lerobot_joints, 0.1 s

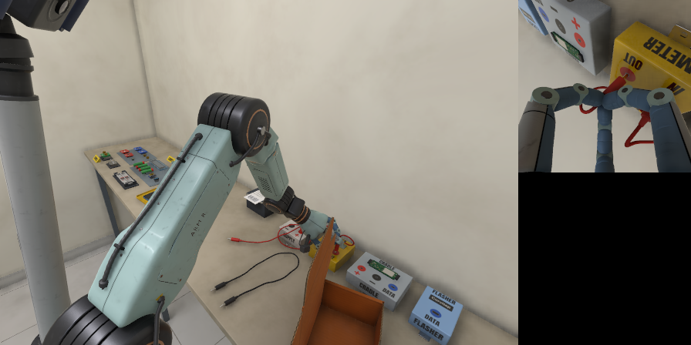R joints -17 34 104 -90 45 18, 587 7 84, 55 -55 -63, 40 84 -37, 1, tips 0 -10 132, 5 3 129, -9 5 132. Torso joints 243. Base. Camera -26 -288 629, 61 67 -43, 74 -67 1
{"j1.pos": -16.8, "j2.pos": 34.3, "j3.pos": 104.1, "j4.pos": -89.6, "j5.pos": 45.3, "j6.pos": 17.6, "grip.pos": 1, "thumb_x.pos": 0.0, "thumb_y.pos": -9.6, "thumb_z.pos": 132.4, "index_x.pos": 4.7, "index_y.pos": 3.0, "index_z.pos": 129.3, "middle_x.pos": -8.7, "middle_y.pos": 5.4, "middle_z.pos": 132.2, "t1.pos": 242.7, "forward.pos": 0.0, "left.pos": 0.0, "turn_left.pos": 0.0}

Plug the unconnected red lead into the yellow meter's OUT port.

{"j1.pos": -16.8, "j2.pos": 35.0, "j3.pos": 104.3, "j4.pos": -90.4, "j5.pos": 45.3, "j6.pos": 18.8, "grip.pos": 0, "thumb_x.pos": 0.0, "thumb_y.pos": -1.6, "thumb_z.pos": 127.4, "index_x.pos": -1.3, "index_y.pos": -1.0, "index_z.pos": 125.3, "middle_x.pos": 2.3, "middle_y.pos": -1.6, "middle_z.pos": 124.2, "t1.pos": 242.6, "forward.pos": 0.0, "left.pos": 0.2, "turn_left.pos": 0.0}
